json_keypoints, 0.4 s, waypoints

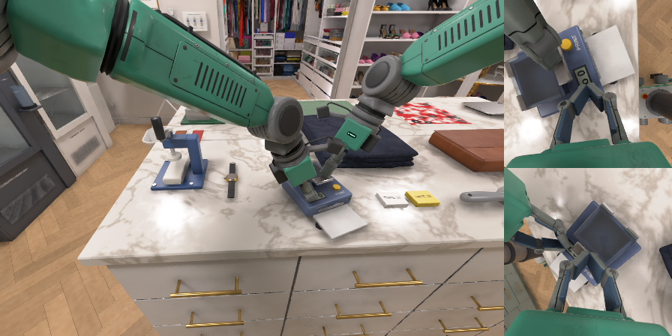R 499 -234 86, 0 38 -93, 72 -65 -26, 0. L 460 -184 53, 4 -45 -89, -100 -9 0, 0. Base. Head -7 36. Camera 129 -12 382, 81 -10 -58, -12 -99 0
{"right": {"points": [499.1, -278.9, 197.3, 491.7, -227.4, 88.7, 506.0, -240.3, 83.5]}, "left": {"points": [454.4, -130.0, 160.4, 449.7, -185.2, 53.4, 469.6, -183.4, 53.5]}, "base": [0.0, 0.0, 0.000], "head": [-0.119, 0.620]}

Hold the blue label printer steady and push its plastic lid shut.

{"right": {"points": [497.5, -277.7, 180.9, 489.6, -226.3, 72.3, 503.9, -239.2, 66.9]}, "left": {"points": [455.2, -131.2, 154.9, 449.4, -186.3, 47.9, 469.8, -184.4, 47.8]}, "base": [0.0, 0.1, 0.000], "head": [-0.117, 0.620]}
